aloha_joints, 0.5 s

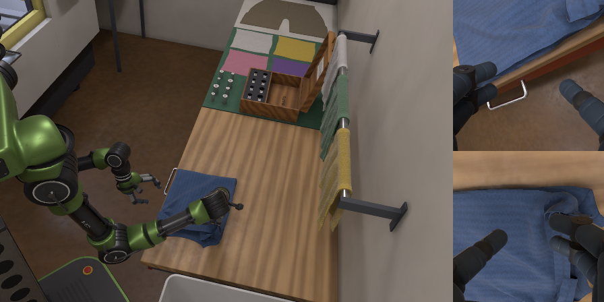R joints 24 10 105 43 -85 128, 567 -327 922, 15 12 -98, -78 -59 -20, 39, tips 0 -29 146, 12 27 146, -12 27 147. L joints -43 -2 117 13 -106 44, 423 -83 905, 61 -24 -75, -79 -13 -60, 59, tips 0 39 146, 12 -38 147, -12 -37 146. Torso joints 638. Base. Camera -41 -929 2128, 50 50 -71, 76 -64 9
[-0.745, -0.027, 2.039, 0.231, -1.844, 0.772, 0.47, 0.000, 0.039, 0.146, 0.012, -0.038, 0.147, -0.012, -0.037, 0.146, 0.415, 0.183, 1.825, 0.755, -1.490, 2.229, 0.31, 0.000, -0.029, 0.146, 0.012, 0.027, 0.146, -0.012, 0.027, 0.147, 0.638, 0.000, 0.000, 0.000]

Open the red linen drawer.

[-0.471, -0.213, 2.085, 0.134, -1.629, 0.143, 0.47, 0.000, 0.038, 0.146, 0.012, -0.038, 0.147, -0.012, -0.038, 0.146, 0.269, 0.301, 1.696, 0.638, -1.435, 2.328, 0.31, 0.000, -0.029, 0.146, 0.012, 0.028, 0.146, -0.012, 0.028, 0.147, 0.638, 0.000, 0.000, 0.000]
